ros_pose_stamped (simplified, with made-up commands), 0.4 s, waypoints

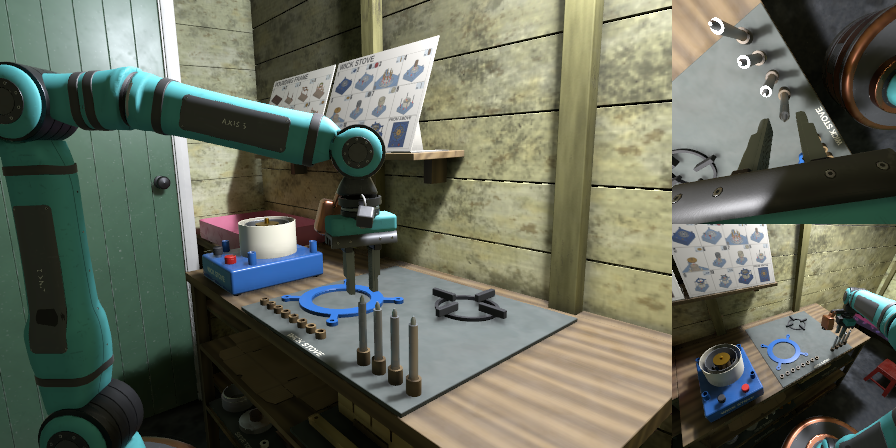R 461 -330 153, 0 0 -100, -94 34 0, 29. Camera 25 -885 391, 56 81 -18, 82 -58 -4
pose: {position: {x: 0.4611, y: -0.3300, z: 0.1534}, orientation: {x: -0.574, y: 0.819, z: 0.001, w: 0.002}}
gripper: {position: 0.0293}

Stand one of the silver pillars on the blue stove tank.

pose: {position: {x: 0.4622, y: -0.3277, z: 0.1076}, orientation: {x: -0.574, y: 0.819, z: 0.001, w: 0.002}}
